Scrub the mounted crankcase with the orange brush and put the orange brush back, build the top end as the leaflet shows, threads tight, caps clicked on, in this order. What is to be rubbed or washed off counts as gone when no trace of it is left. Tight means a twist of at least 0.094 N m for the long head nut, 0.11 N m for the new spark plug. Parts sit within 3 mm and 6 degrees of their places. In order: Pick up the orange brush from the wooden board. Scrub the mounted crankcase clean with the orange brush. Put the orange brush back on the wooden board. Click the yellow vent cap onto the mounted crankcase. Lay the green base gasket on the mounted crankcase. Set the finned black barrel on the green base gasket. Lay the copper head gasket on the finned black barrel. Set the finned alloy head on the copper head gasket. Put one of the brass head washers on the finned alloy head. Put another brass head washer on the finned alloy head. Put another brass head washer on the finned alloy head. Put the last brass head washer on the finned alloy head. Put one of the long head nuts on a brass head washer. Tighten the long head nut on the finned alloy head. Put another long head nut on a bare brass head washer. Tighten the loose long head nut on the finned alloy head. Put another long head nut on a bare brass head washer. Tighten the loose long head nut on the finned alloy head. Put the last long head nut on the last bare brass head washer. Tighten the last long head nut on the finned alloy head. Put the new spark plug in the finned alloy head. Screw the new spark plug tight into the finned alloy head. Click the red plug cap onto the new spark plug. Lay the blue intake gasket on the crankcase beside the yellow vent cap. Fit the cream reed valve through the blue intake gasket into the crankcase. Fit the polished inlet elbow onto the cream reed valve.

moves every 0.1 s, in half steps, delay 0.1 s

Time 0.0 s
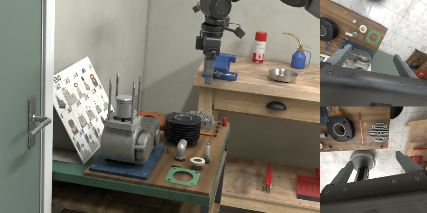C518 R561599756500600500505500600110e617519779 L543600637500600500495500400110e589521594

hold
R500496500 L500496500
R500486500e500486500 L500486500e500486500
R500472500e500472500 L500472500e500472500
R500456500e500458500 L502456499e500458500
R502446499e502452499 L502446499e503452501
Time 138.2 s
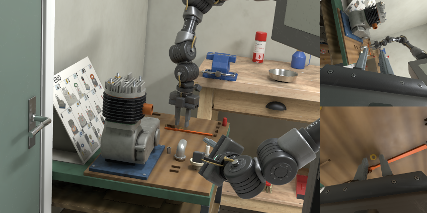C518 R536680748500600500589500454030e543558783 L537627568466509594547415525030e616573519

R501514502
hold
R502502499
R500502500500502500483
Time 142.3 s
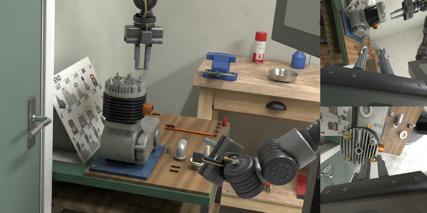C518 R492598645501600500597499526018e517508698 L537627568466509594547415525030e616573519

R479502456498492501500
R490512478
R495518493
R498518501
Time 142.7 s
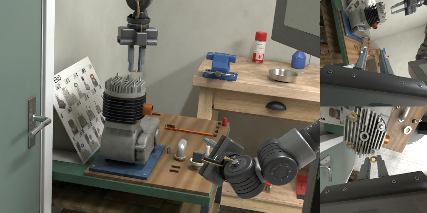C518 R489599639500600499596500529018e519510690 L537627568466509594547415525030e616573519

R500514500
hold
hold
hold
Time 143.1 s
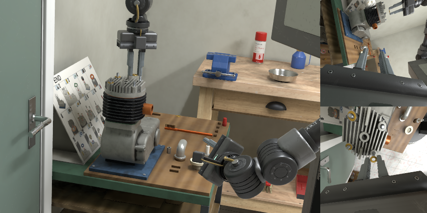C518 R489601639500600499596500529018e518512690 L537627568466509594547415525030e616573519

R501506502
R501512504503500501500
R501522504
R501524502
R500526500
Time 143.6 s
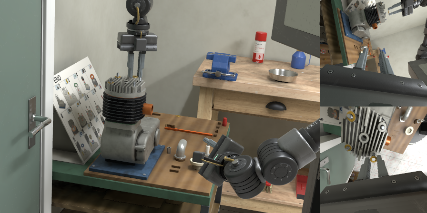C518 R489604639500600500596500529018e518514690 L537627568466509594547415525030e616573519

R500522500
R500520500
R501518502
R501514502
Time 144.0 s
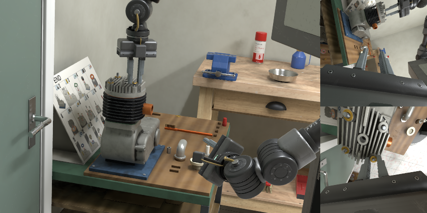C518 R489608639500600500596500529018e518517689 L537627568466509594547415525030e616573519

R500508500
R500504500
hold
hold
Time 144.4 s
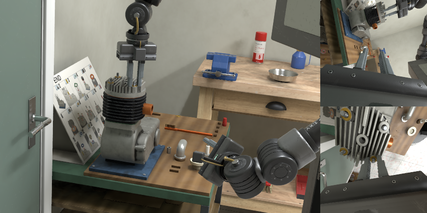C518 R489610639500600500596500529018e518517689 L537627568466509594547415525030e616573519

R500500500500500500510
R498500501500500500507
hold
hold
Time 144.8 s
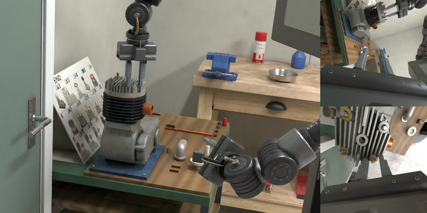C518 R489610639500600500596500529025e518517689 L537627568466509594547415525030e616573519

R501488502
R501468504
R509456524500506500505
R520462559500512500500
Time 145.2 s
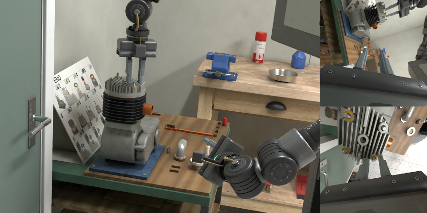C518 R489605640500600500596500528025e518514691 L537627568466509594547415525030e616573519

R530472591500520500500
R533482611500522500500
R535486615499524498500
R537490616501524497500
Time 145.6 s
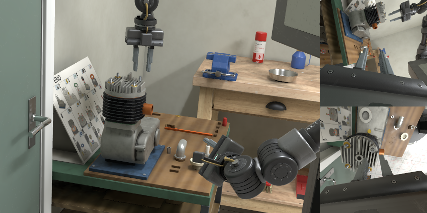C518 R494601657499600500599501517030e515510707 L537627568466509594547415525030e616573519

R538490614501526497500
R538490614500526500500e514488617
R539488616500526500500
R537488616499524498500
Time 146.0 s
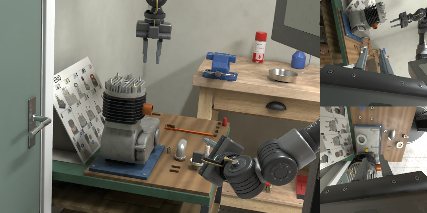C518 R502599682499600500600501498030e517508737 L537627568466509594547415525030e616573519

R537492616501524497500
R535496615501524497500e540492607
R534506609502524499500e544488595
R534516603500524500500
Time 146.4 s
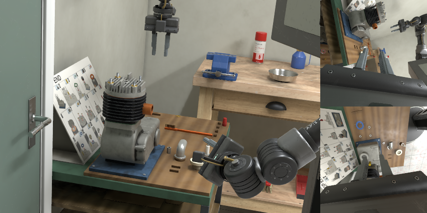C518 R509598704500600500598500482030e524506758 L537627568466509594547415525030e616573519

R535532598500526500500
R532546597501526497500
R529562594502524499500
R527574588500524500500
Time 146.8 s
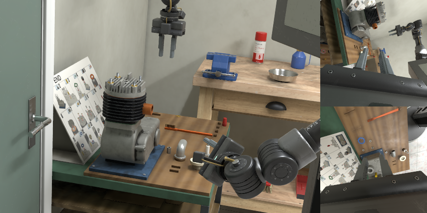C518 R514604720500600500594500467030e531511772 L537627568466509594547415525030e616573519

R528580586500524500500
R527582584500526500500
R526582582500524500500
R527584584500524500500e558562559
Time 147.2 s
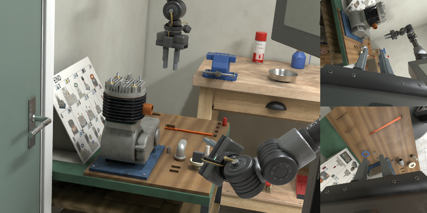C518 R520622739501600500587500450030e542525788 L537627568466509594547415525030e616573519

R527582584500524500500e560558552 Le502502499
R528582586501526502500e562550545
R525580585501526502500e557536538
R527582584501524502500e547528529
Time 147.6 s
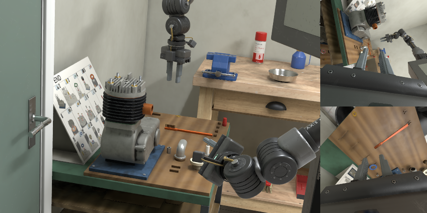C518 R525638755501600500577500436030e553535797 L537627568466509593547415525030e616573519

R526582582500524500500e539520524
R527582584500524500500e534524517
R526582582500524500500e524522512
R528582586501526502500e518520508
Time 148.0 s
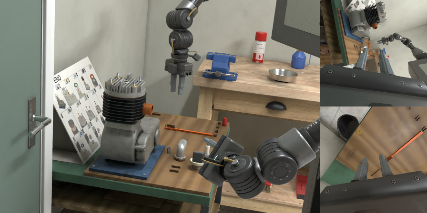C518 R531655772501600500566499425030e559539800 L537627568466509594547415525030e616573519

R525578578501524502500e506526500
R521572569500520500500
R516560548500514500500
R508548527501508502500
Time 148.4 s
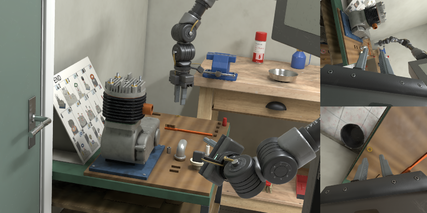C518 R534668784501600500556500417030e560543800 L537627568466509594547415525030e616573519

R504534509
R501520504
R502510499
R500504500
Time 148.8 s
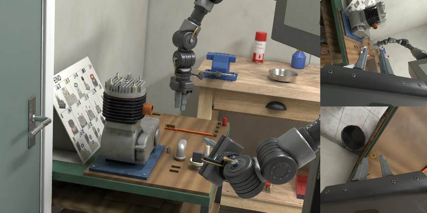C518 R535674786501600501554500416030e558547798 L537627568466509594547415525030e616573519

hold
hold
hold
R497514499498500501500
R496528500498502501500
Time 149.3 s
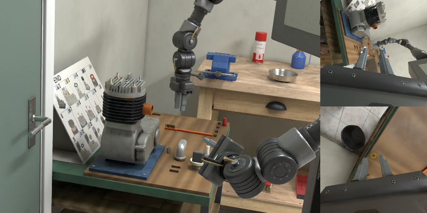C518 R535675786500600500554500416030e557548798 L537627568466509594547415525030e616573519

R496536500
R497532499
R500522500
R500514500
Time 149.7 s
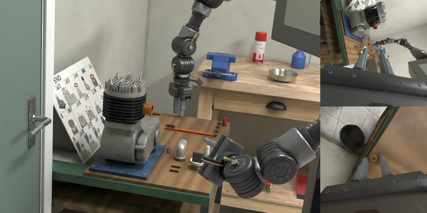C518 R534681786500600500553500415030e555552795 L537627568466509594547415525030e616573519

hold
hold
hold
R500502500500500500483
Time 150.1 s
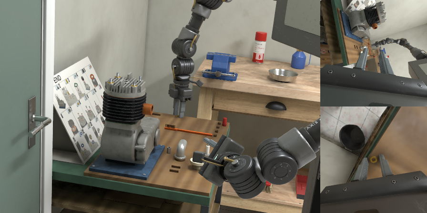C518 R534682786500600500553500415030e554553794 L537627568466509594547415525030e616573519

hold
hold
hold
hold
R501502497498500501494
